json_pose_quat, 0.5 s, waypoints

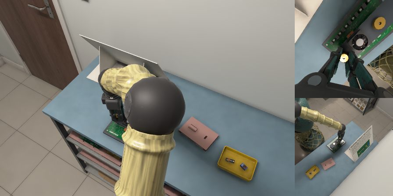R 693 -18 85, 0 -1 -100, -99 -16 0, 21. Base. Camera 129 -306 997, 59 15 -79, 22 -98 -3
{"arm": {"position": [0.693, -0.018, 0.085], "rotation": [0.003, 0.761, -0.649, 0.000], "gripper": 0.021}, "base": [0.000, 0.000, 0.000]}

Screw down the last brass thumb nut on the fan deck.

{"arm": {"rotation": [-0.001, 0.764, -0.645, -0.001], "gripper": 0.036}, "base": [0.001, 0.000, 0.000]}
